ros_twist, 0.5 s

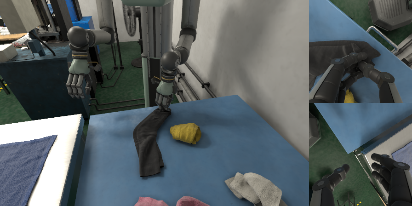R 525 -126 981, 37 6 -93, 92 14 37, 50, tips 0 -35 145, 23 32 146, 0 33 147, -23 33 146. L 378 212 872, 14 -3 -99, -89 43 -14, 0, tips 0 4 142, 23 4 141, 0 -13 147, -23 6 141. Base. Camera 959 381 1378, -73 -28 -62, -34 94 -2

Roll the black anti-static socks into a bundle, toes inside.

right_twist: {linear: {x: 0.000, y: 0.000, z: 0.000}, angular: {x: 0.00, y: 0.00, z: 0.00}}
right_gripper: {position: 0.050}
right_thumb: {thumb_x: 0.000, thumb_y: 0.000, thumb_z: 0.000}
right_index: {index_x: 0.000, index_y: 0.000, index_z: 0.000}
right_middle: {middle_x: 0.000, middle_y: 0.000, middle_z: 0.000}
right_ring: {ring_x: 0.000, ring_y: 0.000, ring_z: 0.000}
left_twist: {linear: {x: 0.017, y: -0.007, z: 0.031}, angular: {x: 0.07, y: 0.34, z: 0.00}}
left_gripper: {position: 0.000}
left_thumb: {thumb_x: 0.000, thumb_y: -0.001, thumb_z: 0.002}
left_index: {index_x: 0.000, index_y: 0.003, index_z: 0.001}
left_middle: {middle_x: 0.000, middle_y: 0.000, middle_z: 0.000}
left_ring: {ring_x: 0.000, ring_y: 0.000, ring_z: 0.000}
cmd_vel: {linear: {x: 0.000, y: 0.000}, angular: {z: 0.000}}
